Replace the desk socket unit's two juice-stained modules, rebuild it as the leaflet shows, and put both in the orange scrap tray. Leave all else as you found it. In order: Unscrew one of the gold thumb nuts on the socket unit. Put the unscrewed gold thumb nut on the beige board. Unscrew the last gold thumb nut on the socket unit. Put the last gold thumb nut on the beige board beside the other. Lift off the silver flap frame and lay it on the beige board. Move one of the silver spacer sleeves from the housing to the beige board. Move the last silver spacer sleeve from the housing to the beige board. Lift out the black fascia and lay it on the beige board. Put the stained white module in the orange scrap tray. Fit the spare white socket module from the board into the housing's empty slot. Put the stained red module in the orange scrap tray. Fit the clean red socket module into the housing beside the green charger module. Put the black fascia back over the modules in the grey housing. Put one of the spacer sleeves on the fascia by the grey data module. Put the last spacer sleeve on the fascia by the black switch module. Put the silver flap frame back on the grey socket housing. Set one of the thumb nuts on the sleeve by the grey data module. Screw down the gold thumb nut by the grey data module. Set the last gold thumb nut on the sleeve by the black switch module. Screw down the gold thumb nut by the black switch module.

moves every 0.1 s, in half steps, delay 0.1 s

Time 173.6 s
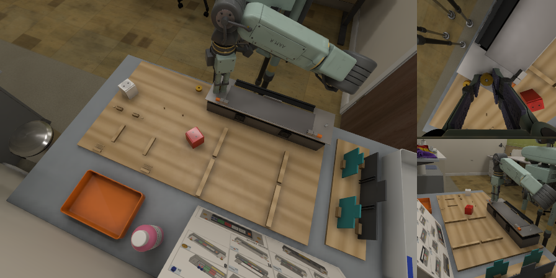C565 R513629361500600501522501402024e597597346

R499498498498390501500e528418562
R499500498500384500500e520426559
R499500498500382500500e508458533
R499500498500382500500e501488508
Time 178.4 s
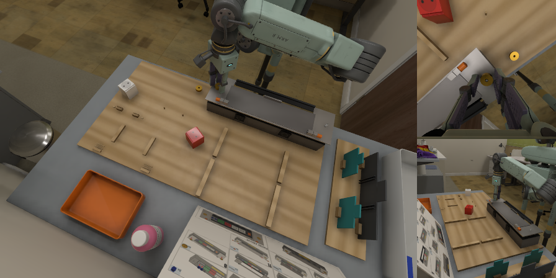C565 R513628361500600500465500594032e599591350

R499502498500616500500e501498502
R500500500500614500500e500500500
R500500500500614500500e499504498
R500500500500614500500e503500501
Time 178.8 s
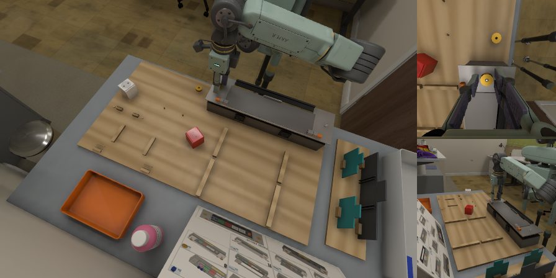C565 R513628361500600500546500589032e599591350

R500500500500614500500e502502499
R500500500500616500500e500500500
R500500500500614500500e503496503
R500500500500614500500e499502498
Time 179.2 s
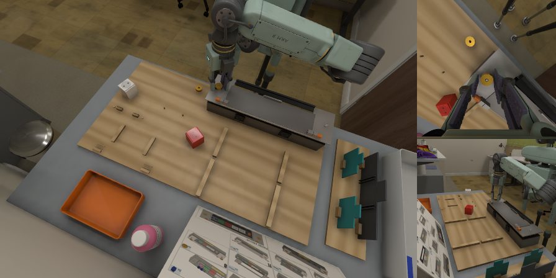C565 R513628361500600500597500526032e599592350

R500500500500616500500e499504498
R500500500500614500500e501500502
R500500500500614500500e501498502
R500500500500618500500e499502498
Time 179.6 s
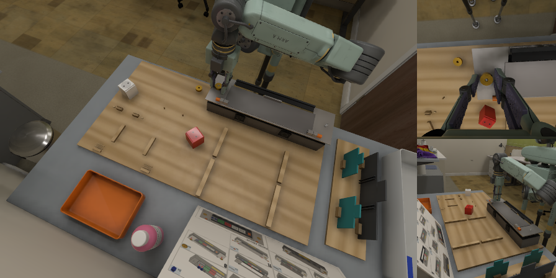C565 R513628361500600500584500446032e599592350

R500500500500616500500e488526481
R500500500500608500500e489524483
R500500500500566500500e496506495
R500500500498528501500
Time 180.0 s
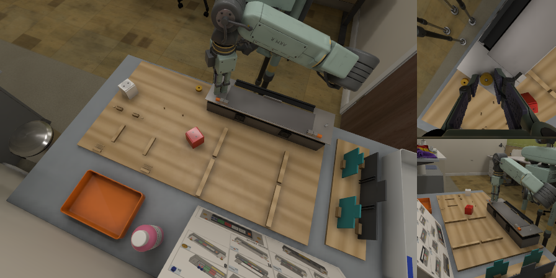C565 R513628361500600501519501402032e598595347

hold
R500500500500500500489
hold
hold
